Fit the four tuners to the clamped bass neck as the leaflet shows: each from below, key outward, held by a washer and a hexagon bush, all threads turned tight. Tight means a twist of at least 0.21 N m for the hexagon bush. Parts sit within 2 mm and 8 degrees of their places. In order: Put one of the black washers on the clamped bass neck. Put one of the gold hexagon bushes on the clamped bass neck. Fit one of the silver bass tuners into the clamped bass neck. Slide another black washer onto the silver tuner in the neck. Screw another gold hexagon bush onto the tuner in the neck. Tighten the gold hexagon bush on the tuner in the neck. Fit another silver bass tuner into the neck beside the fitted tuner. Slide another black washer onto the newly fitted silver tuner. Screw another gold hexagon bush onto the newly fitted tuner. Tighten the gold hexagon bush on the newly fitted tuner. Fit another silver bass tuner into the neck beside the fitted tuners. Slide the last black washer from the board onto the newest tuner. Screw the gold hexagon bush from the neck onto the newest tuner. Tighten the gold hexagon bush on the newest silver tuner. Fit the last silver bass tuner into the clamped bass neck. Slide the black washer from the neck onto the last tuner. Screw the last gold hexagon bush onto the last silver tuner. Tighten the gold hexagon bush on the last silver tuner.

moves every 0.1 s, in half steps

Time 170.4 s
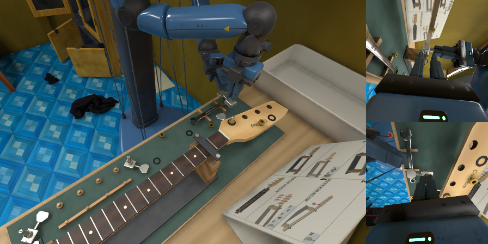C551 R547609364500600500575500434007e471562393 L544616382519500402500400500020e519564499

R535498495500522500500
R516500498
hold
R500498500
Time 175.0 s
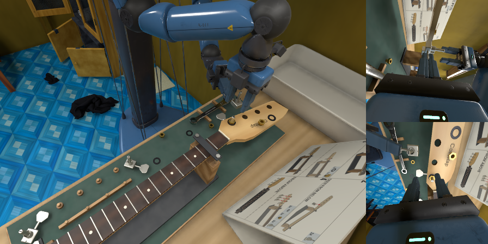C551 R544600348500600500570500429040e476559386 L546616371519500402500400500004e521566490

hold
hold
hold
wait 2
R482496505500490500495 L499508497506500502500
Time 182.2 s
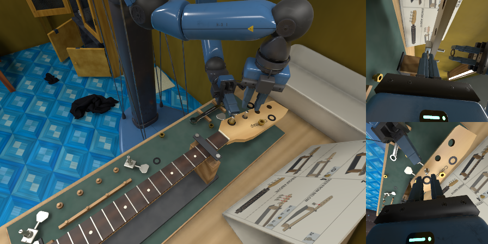C551 R553600346500600500598500480022e483555383 L548618354518500402500400500004e525567472

hold
hold
hold
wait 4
R502512504
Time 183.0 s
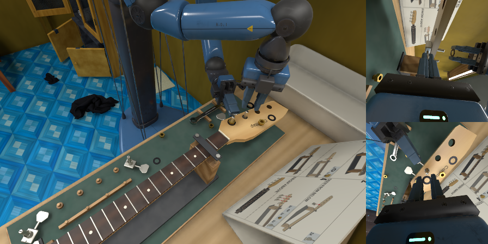C551 R553600346500600500598500480022e483555383 L548618354518500402500400500004e525567472

R504526508
R503530507
R501530503
R499532502
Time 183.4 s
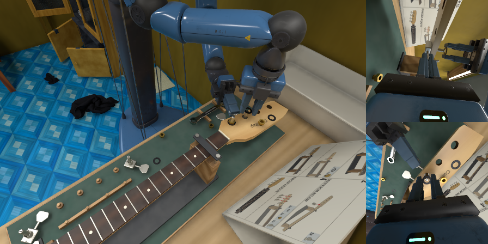C551 R553607347500600500598500480022e483556384 L548618354518500402500400500004e525567472

R499532502
R500526500
R500516500500500500510
R500508500500500500508
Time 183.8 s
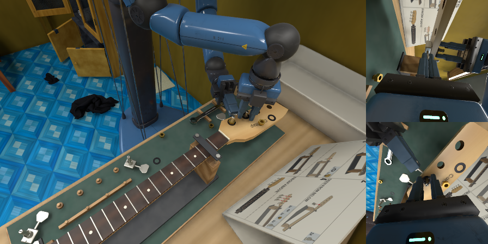C551 R553612347499600500598501480022e483556384 L548618354518500402500400500004e525567472

hold
hold
hold
hold
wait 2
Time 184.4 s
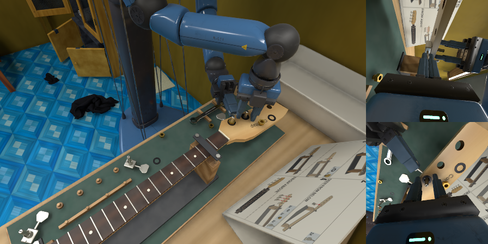C551 R553612347500600500598500480030e483556384 L548618354518500402500400500004e525567472

R499480502
R499460502500498500497
R494454501498494499500
R486458500500488500500
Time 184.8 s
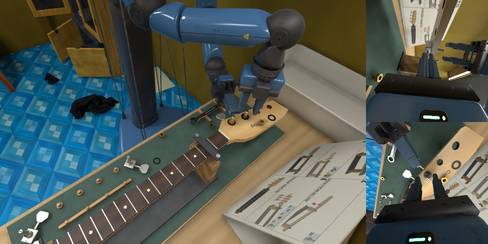C551 R553606347500600500598500483030e482556384 L548618354518500402500400500004e525567472

R471470500500476500500
R458482501500464500500
R447498503502452501500
R438510502502444501500
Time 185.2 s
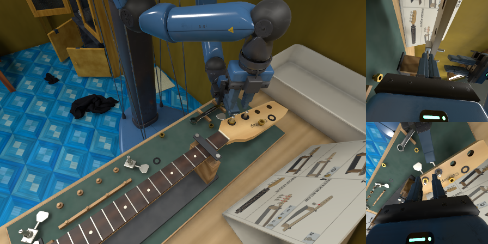C551 R543602348500600500599500514027e476559386 L548618354518500402500400500004e525567472

R430528501500438500500
R423544504500432500500
R418554503499426502500
R414556502499422502500
